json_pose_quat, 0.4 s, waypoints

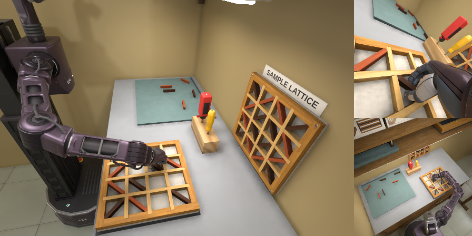R 477 -438 29, 0 3 -100, 73 68 2, 19, tips 13 23 105, 20 55 105, 6 56 105, -9 35 54, -18 33 49. Base. Camera 440 -889 614, 19 77 -61, 98 -21 5
{"arm": {"position": [0.477, -0.438, 0.029], "rotation": [0.009, -0.399, -0.917, -0.015], "gripper": 0.019, "thumb": [0.013, 0.023, 0.105], "index": [0.020, 0.055, 0.105], "middle": [0.006, 0.056, 0.105], "ring": [-0.009, 0.035, 0.054], "little": [-0.018, 0.033, 0.049]}, "base": [0.000, 0.000, 0.000]}

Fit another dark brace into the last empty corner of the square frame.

{"arm": {"position": [0.476, -0.438, 0.089], "thumb": [0.012, 0.023, 0.105], "ring": [-0.009, 0.034, 0.055], "little": [-0.018, 0.033, 0.050]}}
